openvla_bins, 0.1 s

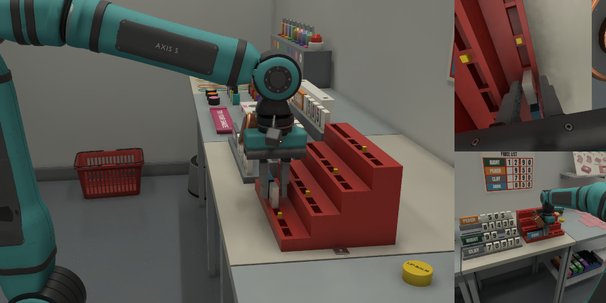R 89 76 984, 1 95 31, -99 4 -10, 26. Camera 432, -1 -95 -31

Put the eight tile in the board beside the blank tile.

128 117 128 128 128 128 60
